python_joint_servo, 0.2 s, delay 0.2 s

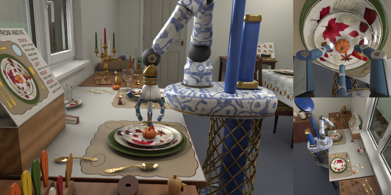R joints -86 39 -43 124 -131 -35 -82, 301 286 98, 0 1 -100, -2 -100 -1, 70, tips 0 -43 146, 37 21 146, -38 22 146. Torso joints 556. Base. Camera 319 1305 457, 0 -97 -25, -100 0 2
arm.servo_j([-1.499, 0.682, -0.747, 2.171, -2.278, -0.609, -1.435])
arm.gripper.move(0.070)
arm.move_thumb(0.000, -0.043, 0.146)
arm.move_index(0.037, 0.021, 0.146)
arm.move_middle(-0.038, 0.022, 0.146)
torso.move(0.556)
base.move(0.000, 0.000, 0.000)

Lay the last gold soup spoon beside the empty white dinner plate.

arm.servo_j([-1.521, 0.667, -0.773, 2.167, -2.310, -0.633, -1.406])
arm.gripper.move(0.071)
